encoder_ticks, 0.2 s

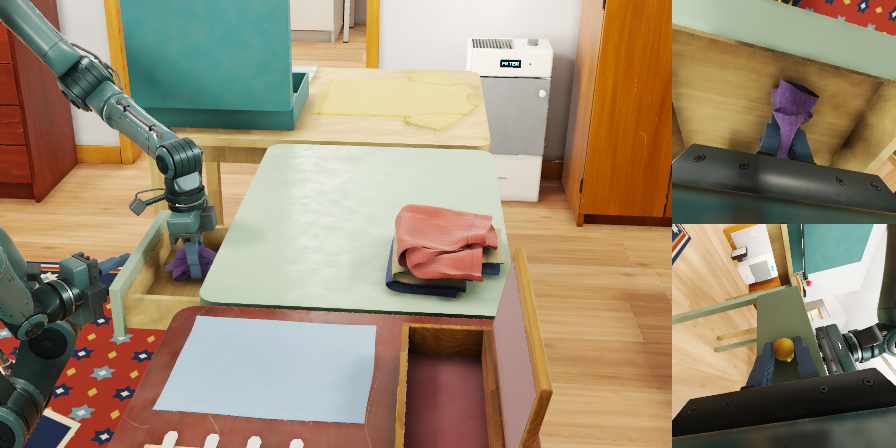R joints 32 18 -120 63 -99 -63 -116, 340 15 669, 64 77 -1, 1 0 100, 28. L joints 37 6 -62 64 32 -76 44, 462 29 662, 9 -2 -100, 11 99 -1, 13. Torso joints 405. Base. Camera 707 -1367 1414, 0 90 -43, 100 0 0
2412,2258,688,2769,926,1329,730,28,2466,2120,1337,2776,2413,1181,2544,13,405,0,0,2048

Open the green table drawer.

2411,2262,686,2776,922,1325,730,0,2465,2118,1337,2770,2412,1185,2542,10,405,0,0,2048
